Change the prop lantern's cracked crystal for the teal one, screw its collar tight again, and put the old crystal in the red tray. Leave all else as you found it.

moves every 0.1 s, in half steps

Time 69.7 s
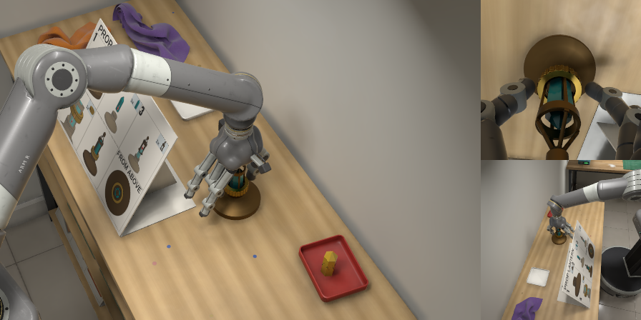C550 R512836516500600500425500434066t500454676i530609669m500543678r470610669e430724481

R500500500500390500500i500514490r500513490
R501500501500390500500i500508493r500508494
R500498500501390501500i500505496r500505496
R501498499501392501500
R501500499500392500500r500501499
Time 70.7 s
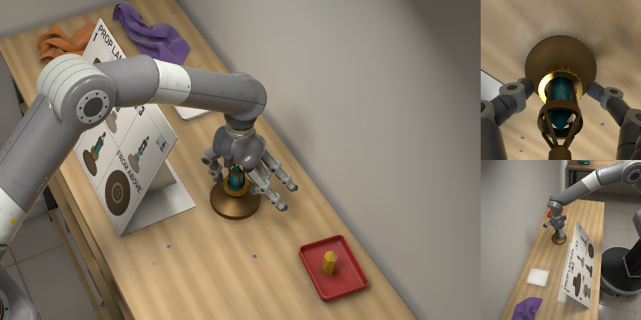C550 R512836516500600500592500461067t500453676i530625657m500544678r470622659e444717465

R500500500500392500500
R500500500500392500500
R500498500500398500500
R500498500499438501500
R500500500499480501500
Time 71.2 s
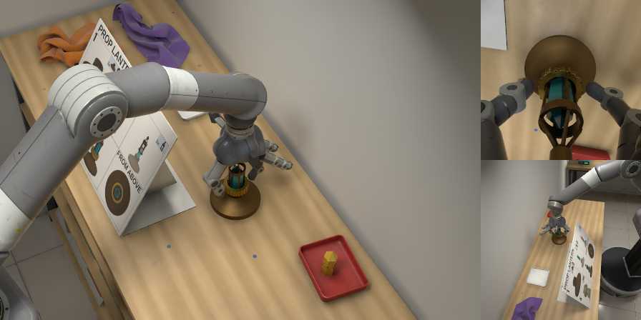C550 R513836516500600500582500558067t500453676i530624657m500544678r470622659e449717459

hold
hold
hold
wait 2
R500502500
hold
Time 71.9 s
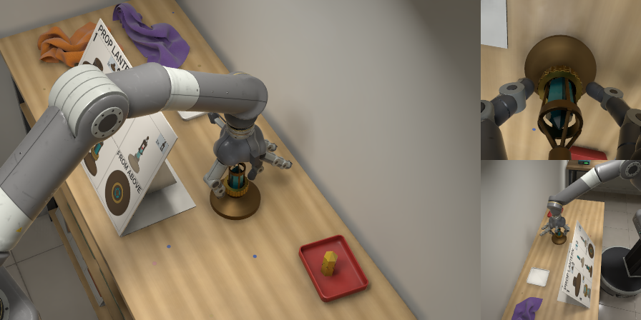C550 R513836516500600499581500558067t500453676i530624657m500544678r470622659e450717459

R500500500
hold
hold
Rt500505500m500495500r500502498
hold
R500500500500502500500m500495500
